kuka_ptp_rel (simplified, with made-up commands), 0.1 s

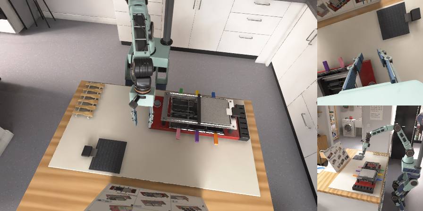R joints -1 29 13 84 -11 54 16, 631 94 158, 25 1 -97, 1 -100 -1, 54. Torso joints 354. Base. Camera 1040 194 892, -57 -4 -82, -13 99 4

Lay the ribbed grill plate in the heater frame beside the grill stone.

PTP_REL {A1 2.22, A2 1.71, A3 -0.18, A4 -1.89, A5 0.55, A6 0.08, A7 -2.89}
